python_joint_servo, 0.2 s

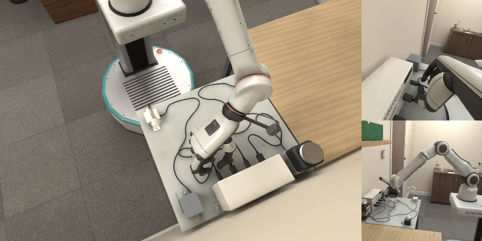R joints -12 45 90 137 -61 -6, 764 -17 842, 44 -4 -90, -9 -100 0, 5, tips 25 48 154, 25 87 156, 9 61 101, -14 58 88, -31 56 80. Torso joints 516. Base. Camera 827 -164 1537, -34 17 -92, 45 89 0
arm.servo_j([-0.213, 0.781, 1.570, 2.390, -1.057, -0.107])
arm.gripper.move(0.005)
arm.move_thumb(0.025, 0.048, 0.154)
arm.move_index(0.025, 0.087, 0.156)
arm.move_middle(0.009, 0.061, 0.101)
arm.move_ring(-0.014, 0.058, 0.088)
arm.move_little(-0.031, 0.056, 0.080)
torso.move(0.516)
base.move(0.000, 0.000, 0.000)

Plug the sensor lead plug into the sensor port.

arm.servo_j([-0.215, 0.781, 1.571, 2.391, -1.059, -0.107])
arm.gripper.move(0.010)
arm.move_thumb(0.024, 0.043, 0.155)
arm.move_index(0.025, 0.088, 0.156)
arm.move_middle(0.009, 0.061, 0.104)
arm.move_ring(-0.014, 0.058, 0.090)
arm.move_little(-0.031, 0.057, 0.081)
